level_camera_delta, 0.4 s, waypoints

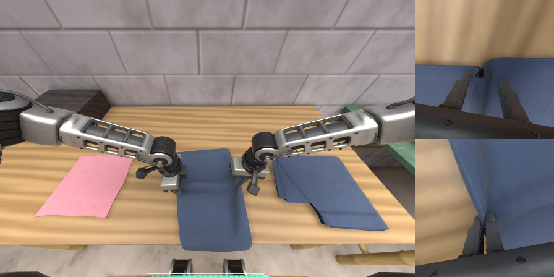R 114 485 222, -16 99 0, -99 -16 0, 6. L -108 496 215, 4 100 0, -2 0 100, 45. Base. Head 0 48. Camera 1335, 0 74 67, 100 0 0

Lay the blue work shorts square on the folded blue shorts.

R500500500500500500499 L451476500499493483507
